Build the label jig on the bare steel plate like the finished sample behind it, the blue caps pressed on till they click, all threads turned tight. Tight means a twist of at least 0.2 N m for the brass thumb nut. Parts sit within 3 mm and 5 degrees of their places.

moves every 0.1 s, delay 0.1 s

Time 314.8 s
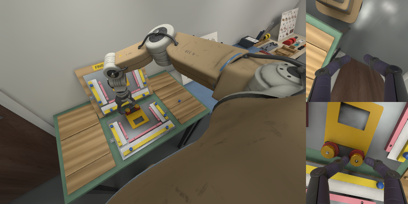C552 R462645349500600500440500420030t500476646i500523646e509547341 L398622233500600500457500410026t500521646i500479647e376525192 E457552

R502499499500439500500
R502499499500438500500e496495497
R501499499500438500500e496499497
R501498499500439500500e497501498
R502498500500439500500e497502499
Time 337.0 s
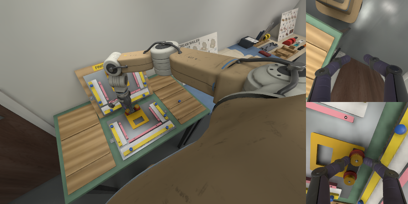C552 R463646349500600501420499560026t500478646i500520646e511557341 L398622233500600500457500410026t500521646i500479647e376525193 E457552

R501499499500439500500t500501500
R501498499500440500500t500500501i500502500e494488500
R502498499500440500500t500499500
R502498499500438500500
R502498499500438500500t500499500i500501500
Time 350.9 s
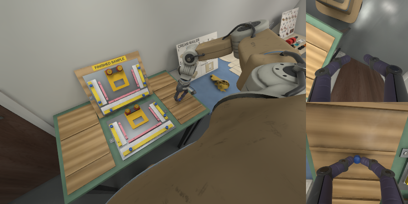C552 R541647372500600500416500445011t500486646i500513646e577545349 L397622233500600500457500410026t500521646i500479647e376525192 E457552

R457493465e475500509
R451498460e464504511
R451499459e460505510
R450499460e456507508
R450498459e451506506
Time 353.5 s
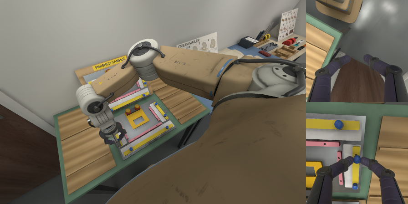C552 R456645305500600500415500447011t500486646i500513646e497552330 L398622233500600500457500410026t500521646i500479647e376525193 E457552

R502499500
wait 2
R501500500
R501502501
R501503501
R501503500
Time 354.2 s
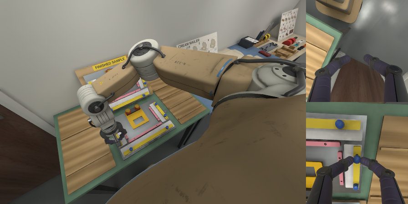C552 R456646305500600500415500447011t500486646i500513646e497552330 L398622233500600500457500410026t500521646i500479647e376525193 E457552

R501503500
R501504500
R501504500
R502504499
R502503500
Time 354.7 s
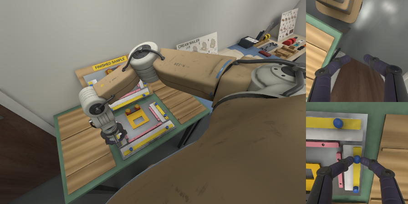C552 R456649305500600500415500447011t500486646i500513646e497554329 L398622233500600500457500410026t500521646i500479647e376525193 E457552

R502501500
Rt500509496i500488496
hold
Rt500508497i500490497
Rt500503499i500495498
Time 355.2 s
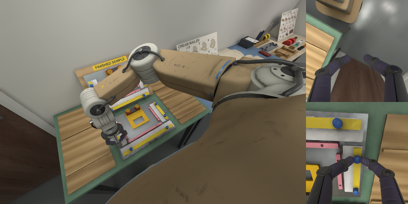C552 R456650305500600500415500447010t500486646i500514647e497554329 L398622233500600500457500410026t500521646i500479647e376525193 E457552

R501498500t500499500i500500499
Rt500497500i500502499
Rt500495500i500504500
R502494499t500494500i500506500
R502488499
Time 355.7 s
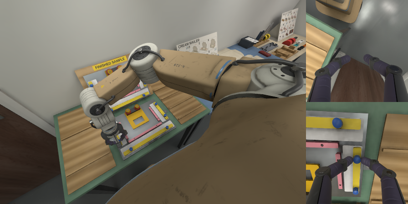C552 R456649305500600500415500447018t500482646i500517646e497554329 L398622233500600500457500410026t500521646i500479647e376525193 E457552

R502484500t500498500i500503500
R501484500
R502489500
hold
hold
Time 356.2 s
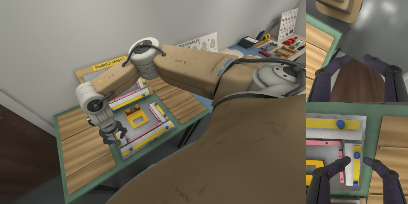C552 R456644305500600500415500447025t500479646i500520646e497551330 L398622233500600500457500410026t500521646i500479647e376525193 E457552

hold
R501499500t500505500i500495500
hold
Rt500505500
Rt500505500i500495500
Rt500505500i500495500
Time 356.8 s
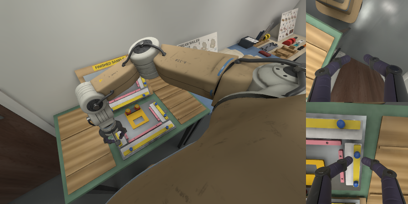C552 R456643305500600500415500447016t500484646i500516646e497551330 L398622233500600500457500410026t500521646i500479647e376525193 E457552

Rt500505500i500495500
Rt500505500i500495500
Rt500505500i500495500
Rt500505500i500495500
Rt500504500i500495500
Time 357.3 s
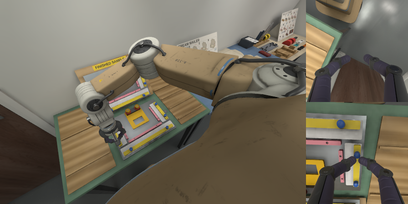C552 R456643305500600500415500447000t500492646i500509647e497551330 L398622233500600500457500410026t500521646i500479647e376525193 E457552

Rt500502499i500497499
R501501500t500510495i500485493
R501502500t500508496i500488494
R502502500t500504499i500494498
Rt500503499i500495498
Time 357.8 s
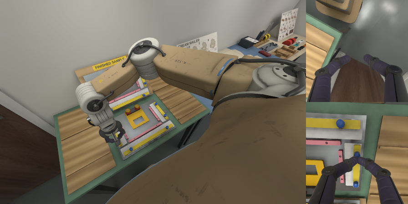C552 R456644305500600500415500447000t500495645i500506646e497551330 L398622233500600500457500410026t500521646i500479647e376525193 E457552

Rt500503499
Ri500495498
R501500500
R501505500
R502510499t500503499i500496498
R502511499t500502498
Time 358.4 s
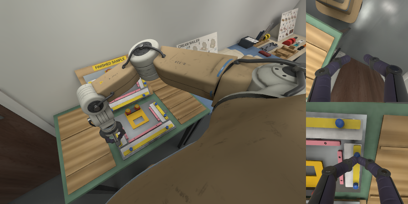C552 R456646306500600500415500447000t500494646i500507647e497552330 L398622233500600500457500410026t500521646i500479647e376525193 E457552

R502509500
R502510500t500505498i500492497
R503511500i500492497
R503511501
Ri500491497
hold
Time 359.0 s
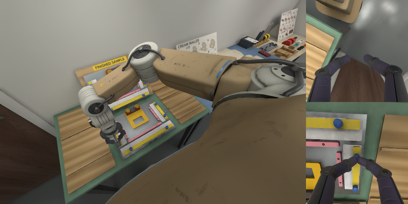C552 R456648306500600500416500447000t500494645i500508646e496553330 L397622234500600500457500410026t500521646i500479647e376526194 E457552

R502509500
R502504500
R502498500
R503492500e501492503
R504487499t500506498
R507486497t500507497i500490496
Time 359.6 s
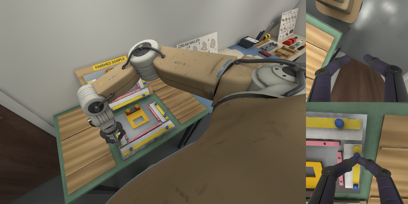C552 R456645305500600500415500447000t500494646i500506646e497552329 L398622233500600500457500410026t500521646i500479647e377525193 E457552

R512489493i500489496
R522494488t500508497i500488495e506496507
R529498483t500509496i500487494e506494507
R533500481t500510496i500485493e505496506
R530502484t500509496i500486494
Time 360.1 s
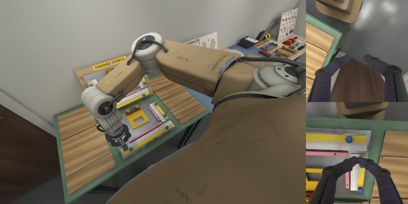C552 R467643299500600500415500447000t500495646i500506646e499548333 L398622233500600500457500410026t500521646i500479647e376525193 E457552

R522504488t500502499i500496498
R513506493
R507509497
R503511499t500502498i500496498
R502511500
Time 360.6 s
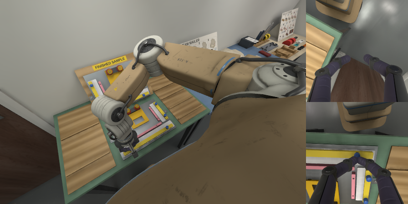C552 R473646295500600500415500447000t500494646i500507646e500552333 L398622233500600500457500410026t500521646i500479647e376525193 E457552

R502509500
R502510500t500505498i500492497
R503510501
R503511501t500506499
hold
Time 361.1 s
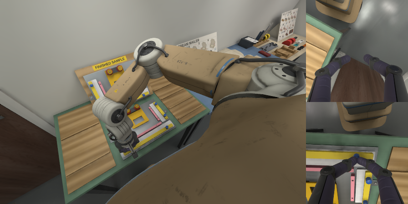C552 R473647296500600500415500447000t500493645i500507645e500553334 L398622234500600500457500410026t500521646i500479647e376525194 E457552

Rt500505499i500492498
R502509500t500506499i500491498
R502504500
R502498500
R503492500
R501487502t500506498
R496484505t500506497i500490496
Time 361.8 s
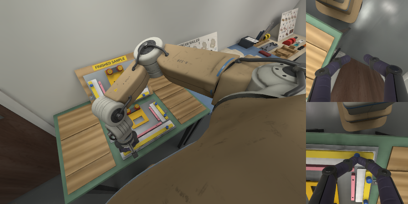C552 R473645295500600500415500447000t500494646i500507647e501551334 L398622233500600500457500410026t500521646i500479647e376525193 E457552

R488486513t500507497i500489495
R477492525t500508496i500487494
R466496536t500509496i500486494
R458498544t500510495i500485493e491491493
R457499545t500509496i500486494e487493487
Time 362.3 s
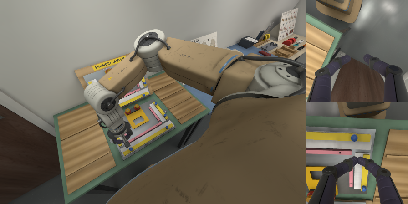C552 R462641307501600500415500447000t500495646i500506646e499546334 L398622233500600500457500410026t500521646i500479647e376525193 E457552

R459501544t500502499i500496498e480497480
R466503536e480505476
R476506525t500502498i500496498e484512477
R487509514t500502498
R496511506i500496498
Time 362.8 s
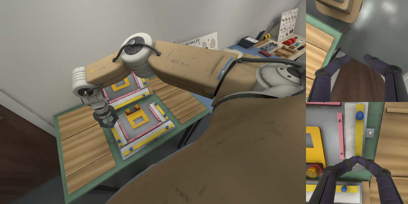C552 R445643325501600499415500447000t500494646i500507647e492547325 L398622233500600500457500410026t500521646i500479647e377525193 E457552

R500511501
R502510500
R502509499
R503510499t500505498i500493497
R503511499
